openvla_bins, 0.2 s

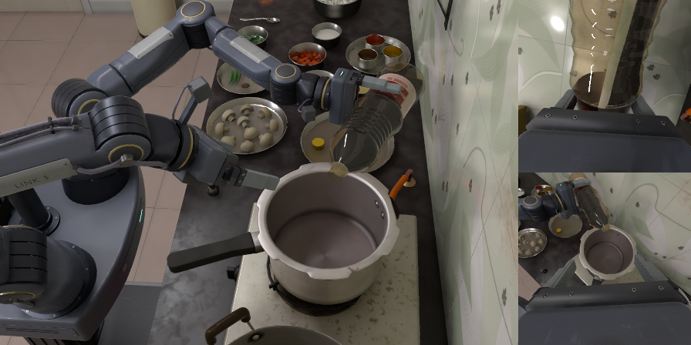R -19 -12 847, 69 17 70, 59 44 -68, 110. L 262 -128 1101, 92 25 -30, 2 72 69, 84. Camera 1062, -7 -66 -75

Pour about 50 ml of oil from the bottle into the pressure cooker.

128 128 128 128 128 128 255 128 125 125 135 130 126 190
